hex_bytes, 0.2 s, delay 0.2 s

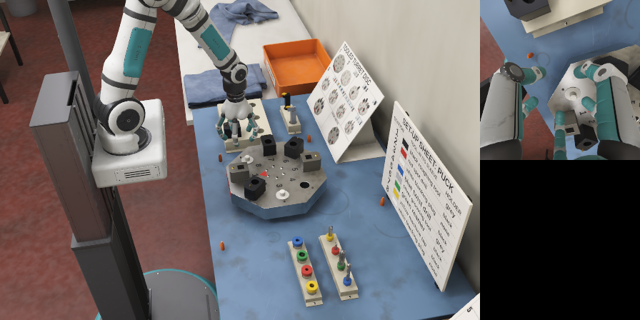R -70 1037 1384, 0 100 -1, 46 -1 -89, 78, tips 0 -47 147, 45 -15 147, 28 38 147, -27 38 146, -45 -15 147. Base. Camera 1192, -4 64 77, 100 6 0

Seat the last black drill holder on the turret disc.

83658987880080C955802800800800800800800800800800800800800800800800800800800
